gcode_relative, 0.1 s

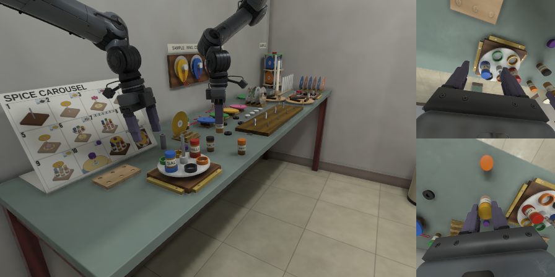R 228 -213 912, 0 0 -100, -50 87 0, 28. L 290 80 938, -17 -8 -98, 12 -99 6, 70. Base. Camera -258 527 1164, 55 -76 -35, -81 -58 -3

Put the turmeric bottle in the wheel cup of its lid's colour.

T1 G91 G1 X8.8 Y21.0 Z3.4 A0.0 B0.0 C0.0 S0.0
T2 G91 G1 X9.6 Y3.6 Z4.8 A-0.2 B1.6 C3.6 S70.2
